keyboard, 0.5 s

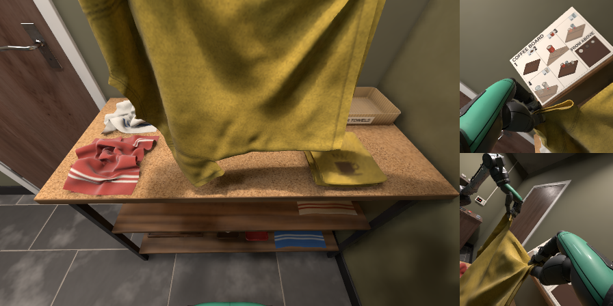R 158 -4 301, -69 67 27, -62 -74 25, 0, tips 14 41 124, 21 50 126, 5 51 126, -12 47 121, -27 49 109. L -144 -56 303, 4 91 41, -7 42 -91, 0, tips 16 -38 125, 21 -51 126, 8 -49 127, -12 -47 122, -28 -48 109. Base. Head 0 38. Camera 1254, 0 74 67, 100 0 0

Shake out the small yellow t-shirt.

R> a1 r17 s8 L> r17 s8 B 1 0 0.0
